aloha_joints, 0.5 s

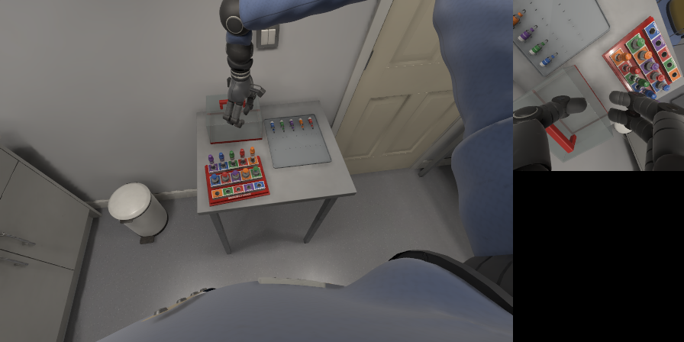R joints 99 22 -116 96 -65 8 21, 777 -51 1032, -2 3 -100, -80 60 3, 33, tips 0 -30 159, 15 25 160, -15 26 160. Torso joints 880. Base. Head -8 57. Camera 128 -15 1681, 53 -7 -84, -14 -99 0
[1.735, 0.384, -2.024, 1.677, -1.143, 0.131, 0.362, 0.22, 0.000, -0.030, 0.159, 0.015, 0.025, 0.160, -0.015, 0.026, 0.160, 0.880, 0.000, 0.000, 0.000, -0.142, 1.000]

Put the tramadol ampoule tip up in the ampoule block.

[1.780, 0.308, -2.093, 1.549, -1.103, 0.220, -0.003, 0.20, 0.000, -0.027, 0.159, 0.015, 0.025, 0.159, -0.015, 0.025, 0.160, 0.876, 0.000, 0.000, 0.000, -0.142, 0.997]
